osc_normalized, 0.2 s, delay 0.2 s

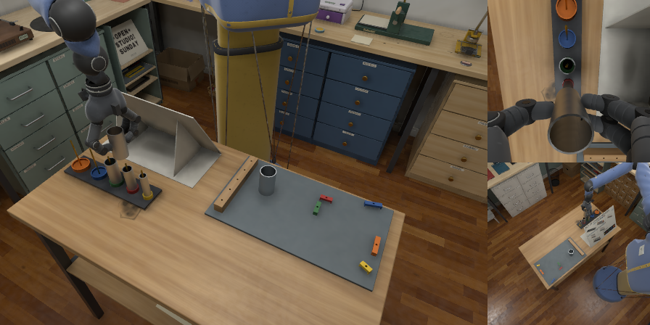R 510 -599 203, 1 0 -100, -67 74 0, 34, tips 0 -30 158, 15 25 160, -15 28 160. Base. Camera 1317 -474 853, -68 22 -70, 28 96 3

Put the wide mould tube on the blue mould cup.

[-0.184, -0.200, 0.012, -0.004, 0.000, 0.039, 0.74, 0.000, 0.000, 0.000, 0.000, 0.000, 0.000, 0.000, 0.000, 0.000, 0.000, 0.000, 0.000]
